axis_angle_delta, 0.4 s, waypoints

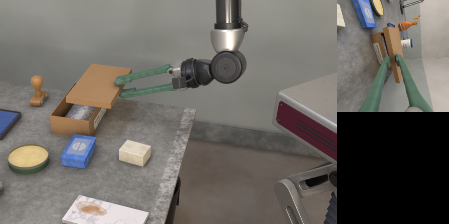R 498 340 107, 67 66 -35, 25 25 94, 16. Camera -424 867 689, 69 -50 -52, -56 -83 5

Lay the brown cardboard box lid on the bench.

position: -5.4 -6.4 -1.1; rotation: 0.33 -0.85 0.40 0.3; gripper: 1.1
